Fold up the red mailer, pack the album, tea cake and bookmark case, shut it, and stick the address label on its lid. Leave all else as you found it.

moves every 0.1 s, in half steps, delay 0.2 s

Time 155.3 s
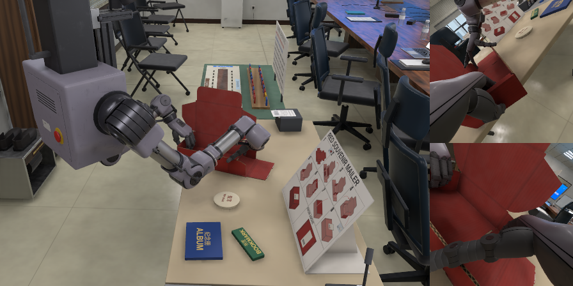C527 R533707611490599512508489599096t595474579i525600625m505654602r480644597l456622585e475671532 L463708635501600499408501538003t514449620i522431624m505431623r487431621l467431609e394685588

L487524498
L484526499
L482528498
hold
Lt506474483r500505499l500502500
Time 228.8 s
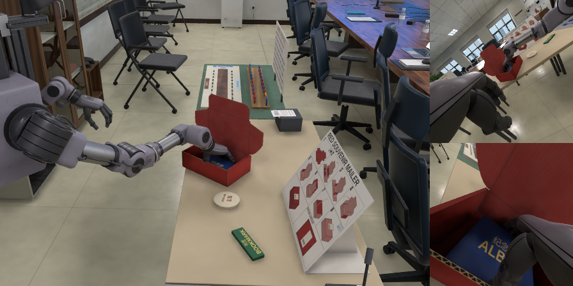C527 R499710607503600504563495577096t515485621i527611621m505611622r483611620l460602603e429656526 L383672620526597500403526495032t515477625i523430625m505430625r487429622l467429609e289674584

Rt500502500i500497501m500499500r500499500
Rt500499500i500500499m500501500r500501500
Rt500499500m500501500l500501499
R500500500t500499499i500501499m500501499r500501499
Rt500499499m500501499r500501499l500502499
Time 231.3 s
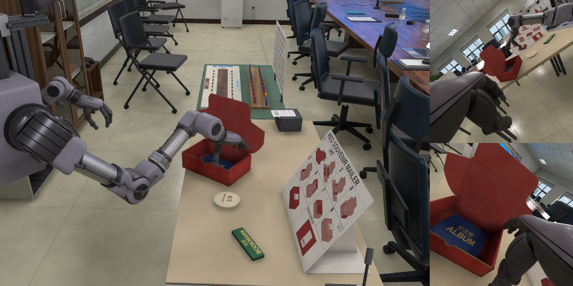C527 R512682575507599511562487578096t515480618i527614620m505615620r483615617l459609598e436670506 L383672620526597500404526495032t515477625i523430625m505430625r487429622l467429609e289674584

R493560416488488507500
R471570438489488505500
R457572460492488504500
R465550480495492504500
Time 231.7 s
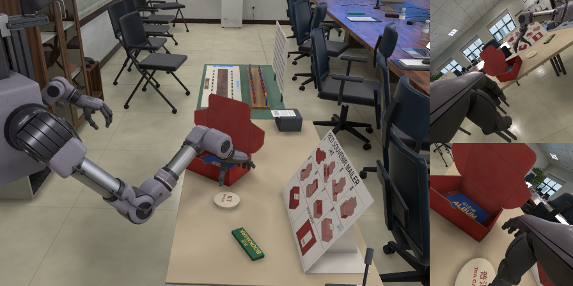C527 R514692556502600504557495582096t515480618i527614620m505615620r483615617l459609598e440675489 L383672620526597500404526495032t515477625i523430625m505430625r487429622l467429609e289674584

R486518493
hold
hold
hold
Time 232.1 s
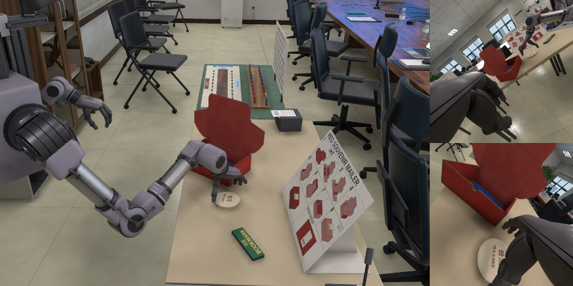C527 R507702550500600500552500585096t515480618i527614620m505615620r483615617l459609598e436680482 L382672620526597500403526495032t515477625i523430625m505430625r487429622l467429609e289674584

hold
hold
R500500500
hold
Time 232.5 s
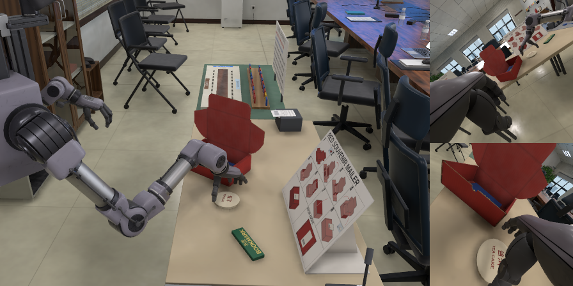C527 R508702550500600500552500585096t515480618i527614620m505615620r483615617l459609598e436680483 L383672620526597500403526495032t515477625i523430625m505430625r487429622l467429609e289674584

hold
R500520500t501503502i500496502m500497502r500497502l501497502
R500538500t501504503i499494503m500495503r500496503l501495503
R500546500t500505503m500495503r500495503l501495503
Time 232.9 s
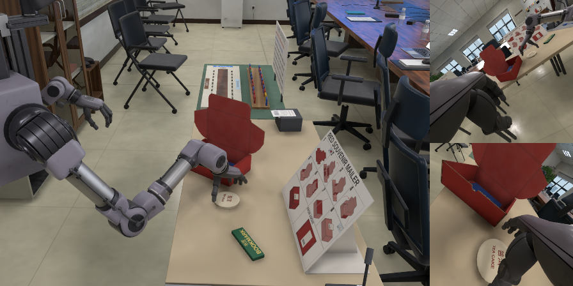C527 R508702550500600500552500585096t515480618i527614620m505615620r483615617l459609598e436680483 L383672620526597500403526495032t515477625i523430625m505430625r487429622l467429609e289674584

R500538500t500505503i500496503m500495503r501495503l501496503
R501524498t500496497i500497502m500495503r501495502l501496503
Rt500496498i500496502m500495502r500495502
Rt500500499i499495502m500495501r500495501l501496502
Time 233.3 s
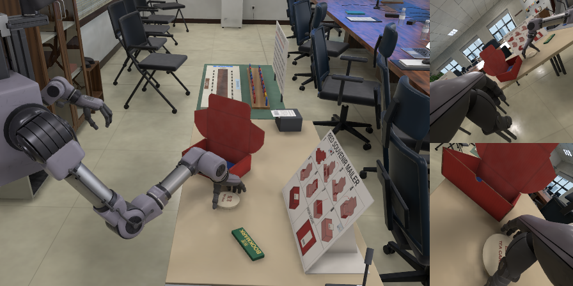C527 R508711550500600500552500585096t515485622i526608623m505609624r484609621l460604602e434681482 L383672620526597500403526495032t515477625i523430625m505430625r487429622l467429609e289674584

Rt500505503m500494500r500496500l501497502
Ri500497501r500495500l500499501
Rt500505502i500496500m500494500r500495500
Rt500506502m500494501r500495500l500499500
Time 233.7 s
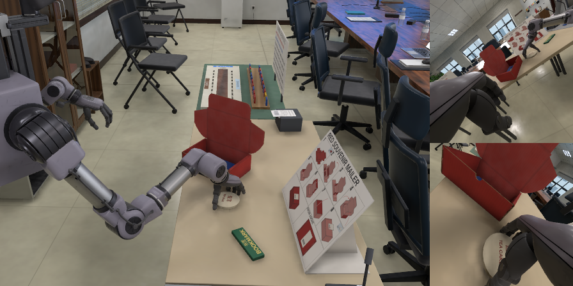C527 R508711550500600501552500585096t515485622i526603625m505604625r484603622l461599605e434681481 L383672620526597500403526495032t515477625i523430625m505430625r487429622l467429609e289674584

Ri500497500m500494501r500495500l501497501
Rt500505501i500496499m500494500r500495500l501496502
R498500499t500507501i500495500m500495500r500495500l501495502
R498490499t500502500i500496500m500500501r500495500l501495502
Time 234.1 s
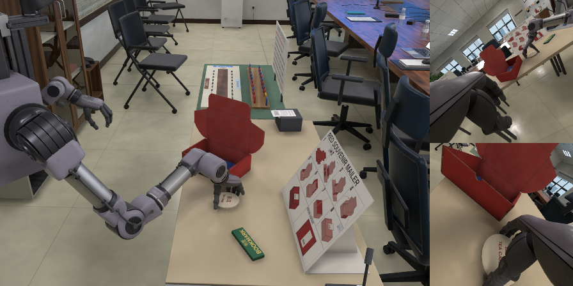C527 R508711550500600501552499585094t515491624i525598626m505600625r485596622l462594607e434681481 L383672621526597500403526495032t515477625i523430625m505430625r487429622l467429609e289674584

R500476500t500503501m500499501r500499500l500498501
R502452501t500511502i500495500m500496500r500499500
R502434504t500521503i499492501m500494500r500498500
R502422518500502500500t500525503i499489501m500493500r500497500
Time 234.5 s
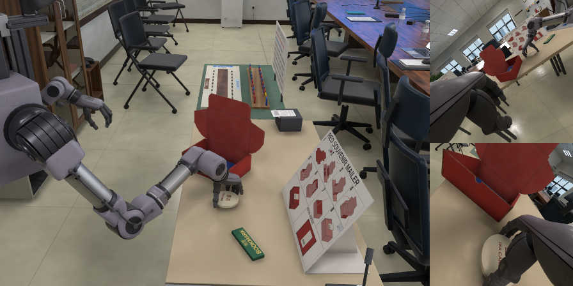C527 R508708550500600500552500585091t515491624i525594625m505599626r485594621l463589609e434681482 L382672620526597500403526495032t515477625i523430625m505430625r487429622l467429609e289674584

R504416538502506501500r500496501
R503420554504508501500i499488501m500492500
R501428560504508501500
R497434570504506501500r500496500
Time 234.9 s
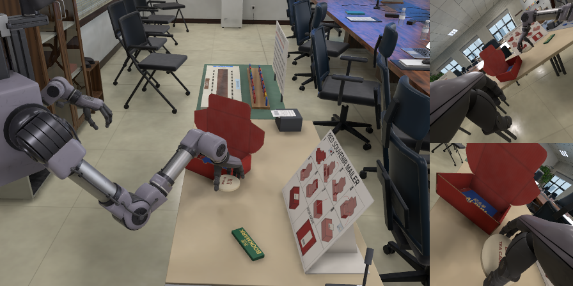C527 R508692555500600501555499584088t515494624i525594625m505599625r485595622l463590609e438677488 L383672620526597500403526495032t515477625i523430625m505430625r487429622l467429609e289674584

R496442576503506499500
R490452582504506498500
R483462587504504498500
R478480588504502498500
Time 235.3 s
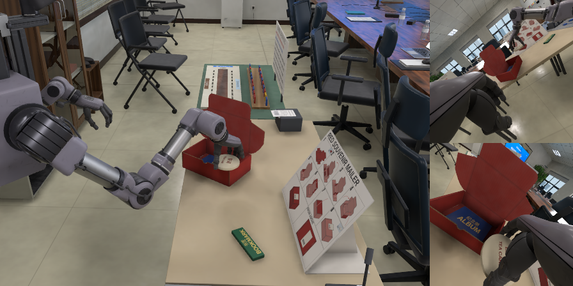C527 R508679570500600504559497581088t515494624i525594625m505599625r485595622l463590609e438670503 L383672620526597500403526495032t515477625i523430625m505430625r487429622l467429609e289674584

R475492589503502495500
R472506590503502495500
R469520587503500495500
R467540579502498494500
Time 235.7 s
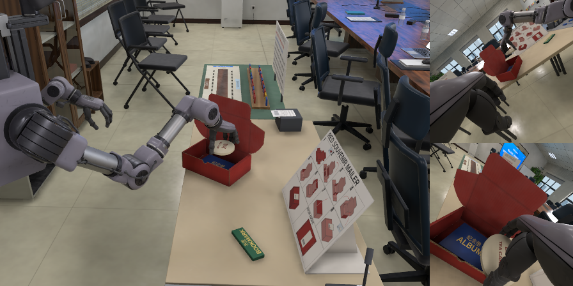C527 R503675589502600507560493580088t515494624i525594625m505599625r485595622l463590609e433662517 L383672620526597500403526495032t515477625i523430625m505430625r487429622l467429609e289674584

R469548566503496492500
R479536539
R491516513
hold
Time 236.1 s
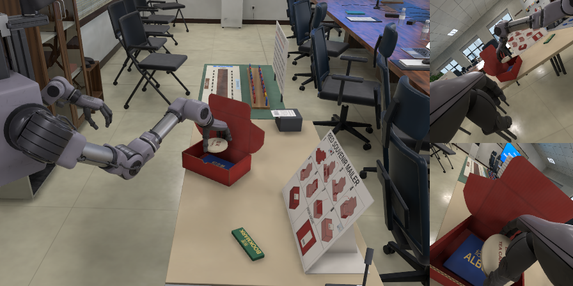C527 R497683604506600508558490581088t515494624i525594625m505599625r485595622l463590609e427658525 L383672620526597500403526495032t515477625i523430625m505430625r487429622l467429609e289674584

hold
Rt502522502
hold
R502516504499502502500
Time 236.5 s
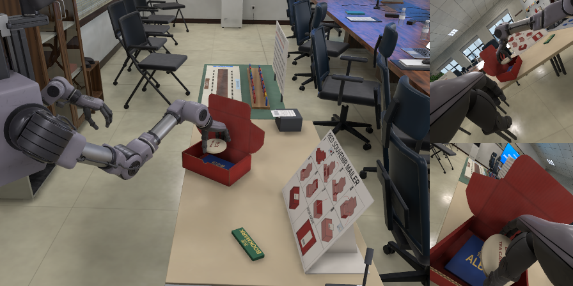C527 R497683605506599508558490580088t515494624i525594625m505599625r485595622l463590609e426658526 L383672620526597500403526495032t515477625i523430625m505430625r487429622l467429609e289674584

R506542513496502502500
R508562517495502504500
R507568514492500504500
R506566509491500506500
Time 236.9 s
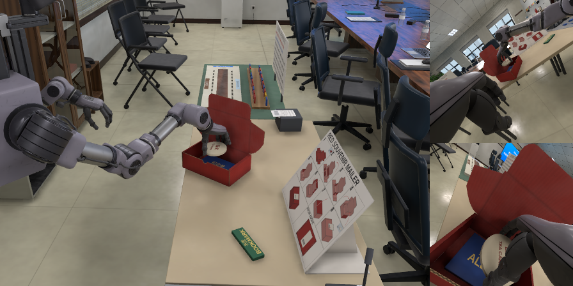C527 R497689606505600506559492580087t516494624i525594625m505599625r485594621l463590609e426658526 L383672620526597500403526495032t515477625i523430625m505430625r487429622l467429609e289674584

R503562507491500506500
R502552504495500504500t500522502
R501536503499500502500
R500522500
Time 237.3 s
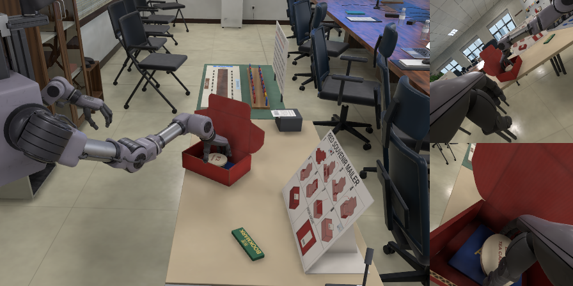C527 R498703608500600500560500580087t516494624i525594625m505599625r485594622l463590609e430653528 L383672620526597500403526495032t515477625i523430625m505430625r487429622l467429609e289674584

hold
R500502500
hold
hold
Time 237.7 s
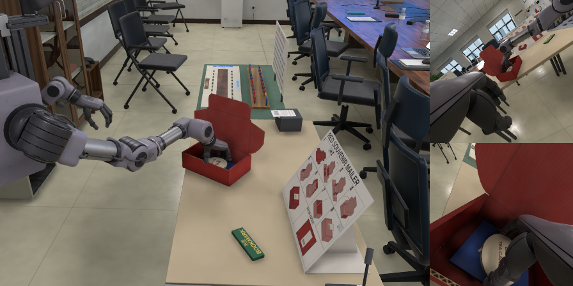C527 R498707608500600500560500580087t516494624i525594625m505599625r485594621l463590609e431652528 L383672620526597500403526495032t515477625i523430625m505430625r487429622l467429609e289674584

Rt500511502i500494501m500496501r500498500
Rt501500500i500499500m500499500r500500501
Rt500499500i500501500m500501500r500501500
Rl500501500
Rt499500500i500501500m500501500r500501500l500502499
Ri500501500m500501500r500502500
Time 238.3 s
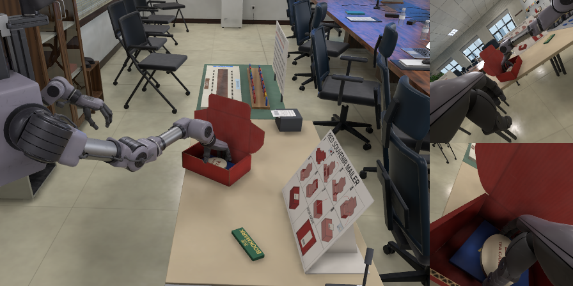C527 R498707608500600500560500580091t516491624i525595625m505600626r485595622l463590609e431652528 L383672620526597500403526495032t515477625i523430625m505430625r487429622l467429609e289674584

Rt500496499i500505500m500505500r500505500l499505498
Rt500494498i501508499m500507499r499510500l498507497
Ri501507499m500505500l498509496
Rt500499500l498507496
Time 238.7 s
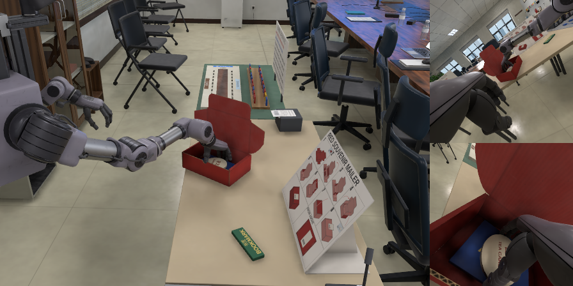C527 R498707608500600500560500580096t515489623i525600625m505603626r485599622l462593607e431652528 L383672620526597500403526495032t515477625i523430625m505430625r487429622l467429609e289674584

R501484498501500498500t500501501i500502500
R499454497505500496500
R496432495508500496500
R494424494509500494500
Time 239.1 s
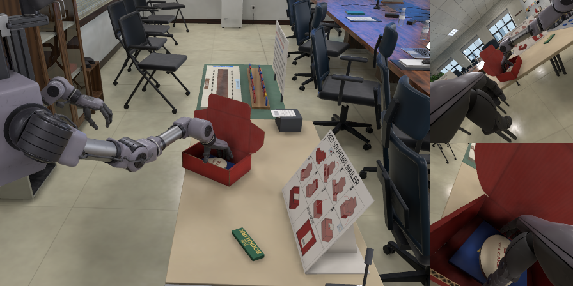C527 R498704608501600501560499580096t515487623i526606624m505607626r484606622l461599605e431653528 L383672620526597500403526495032t515477625i523430625m505430625r487429622l467429609e289674584

R492428490506500494500
R488428485506500494500
R503442466506504499500
R531466439502512504500
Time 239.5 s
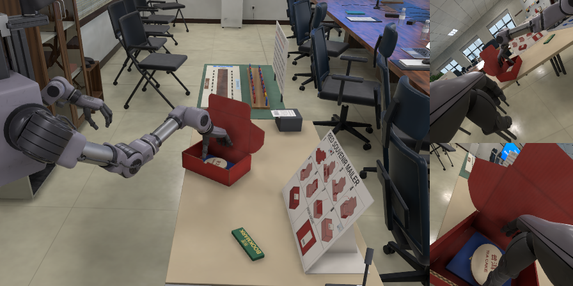C527 R497689606505600507559492580096t516488623i526606624m505607626r484606622l461599605e427657526 L383672620526597500403526495032t515477625i523430625m505430625r487429622l467429609e289674584

R554492418500518507500
R559504410500520507500
R554510406500520507500
R550512406501518506500
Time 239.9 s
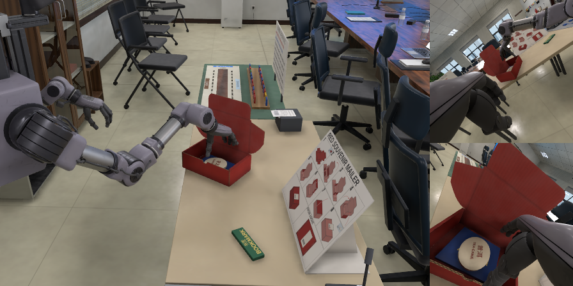C527 R504683593504600509567491574096t516488623i526606624m505607626r484606622l461599605e428662521 L383672620526597500404526495032t515477625i523430625m505430625r487429622l467429609e289674584

R547512406502516504500
R544512404499516504500
R542510403498518503500
R539510404499516502500
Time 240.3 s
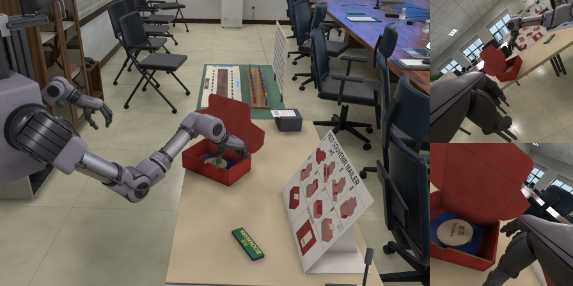C527 R514685574501600510576493565096t516488623i526606624m505607626r484606622l461599605e435668509 L383672620526597500404526495032t515477625i523430625m505430625r487429622l467429609e289674584

R536510402501514503500
R534510398499514502500
R531508398500514500500
R526508398500514500500
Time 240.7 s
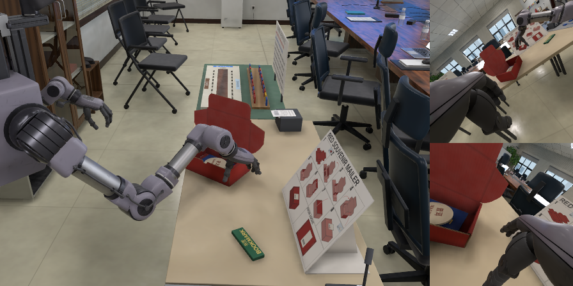C527 R521688553500600509583495556096t516488623i526606624m505607626r484606622l461599605e441673493 L383672620526597500404526495032t515477625i523430625m505430625r487429622l467429609e289674584

R522508397497512501500
R519508398497510501500
R515510397497508501500
R510512394496508499500
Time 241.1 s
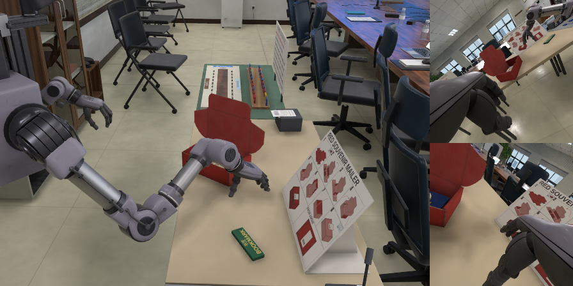C527 R527689532501600508588495548096t516488623i526606624m505607626r484606622l461599605e446676473 L383672620526597500404526495032t515477625i523430625m505430625r487429622l467429609e289674584

R503516397496506499500
R496524400494504501500
R488538409493500503500
R479556422491498503500
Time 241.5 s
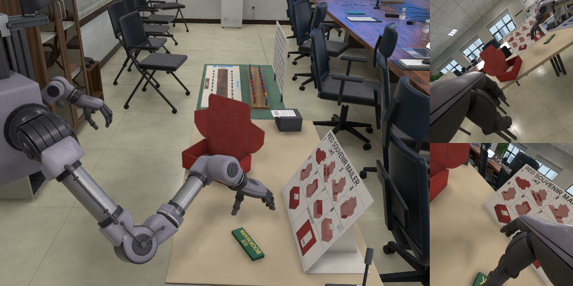C527 R528692510502600505590496543096t516488623i526606624m505607626r484606622l461599605e449672447 L383672620526597500404526495032t515477625i523430625m505430625r487429622l467429609e289674584

R479552445493498503500
R488528475
R499506494499500502500
hold
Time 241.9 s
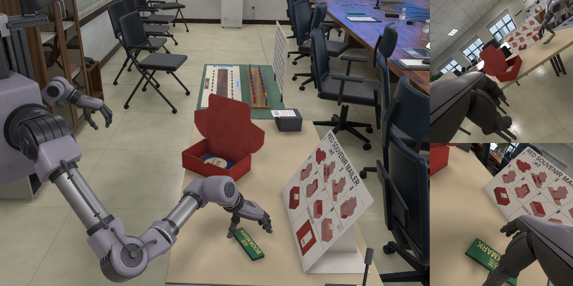C527 R524702495500600500590500544096t516488623i526606624m505607626r484606622l461599605e447665426 L382672620526597500403526495032t515477625i523430625m505430625r487429622l467429609e289674584

hold
R494520494500502500500t499506502i500497501m500496500r500497500l501496502
R491538492t499508502i500496501m500495500r500495500l501495503
R493546493500502500500l501495502
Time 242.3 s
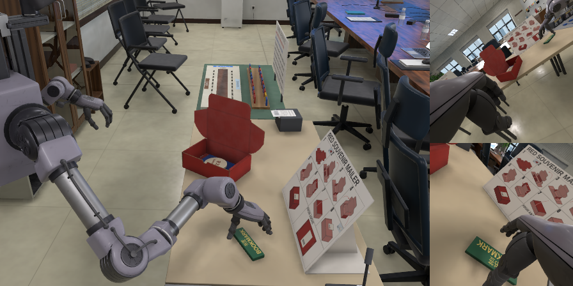C527 R525702495500600500590500544096t516488623i526606624m505607626r484606622l461599605e447664425 L383672620526597500403526495032t515477625i523430625m505430625r487429622l467429609e289674584

R497538498t500504500i500496500m500496500r500496500l501497501
R500524500t500503500i500495500m500496500r500495500
Rt500503500i500495500m500496500l501496502
Rt500503500i500495500m500495500r500495500l501493502
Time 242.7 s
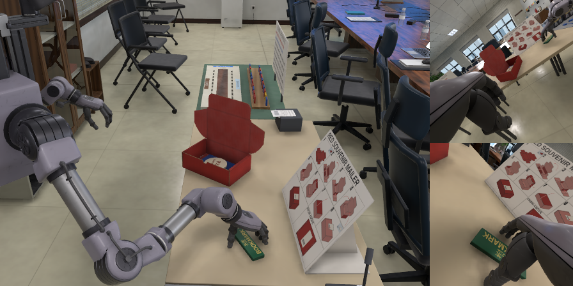C527 R523710494500600500590500543089t515496625i525599625m505601626r484600622l462592608e443668426 L383672621526597500403526495032t515477625i523430625m505430625r487429622l467429609e289674584

Rt500503500i500495500m500495500r500495500l502491501
Rt500503499i500495500m500495500r500495500
Ri500495500m500495500r500495500l501496500
Rt500503500i500495500m500495500r500495500l501495500
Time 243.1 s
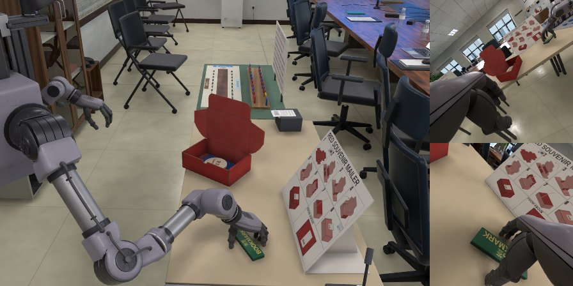C527 R523711494500600500590500543079t515500625i525593625m505597625r485594622l464583610e442668426 L383672620526597500403526495032t515477625i523430625m505430625r487429622l467429609e289674584

Rt500506500i500495500m500495500r500495500l501495500
Rt500506500i500495500m500495500r500495500l501496500
Ri500495500m500495500r500495500l501495500
Rt500505500i500495500m500495500r500495500l501495500
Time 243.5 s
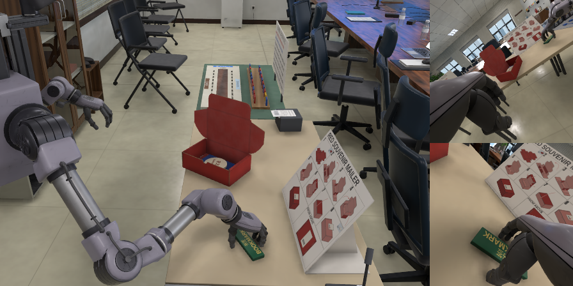C527 R523711494500600500590500543069t515505624i524586625m505592625r486587622l466578609e442668426 L383672620526597500403526495032t515477625i523430625m505430625r487429622l467429609e289674584

Rt500505500i500495500m500495500r500495500l501495500
Rt500505500i500495500m500495500r500495500l501495500
Rt500505500i500495500m500495501r500495500l501495500
Rt500505500i500495500m500495500r500495500l501495500
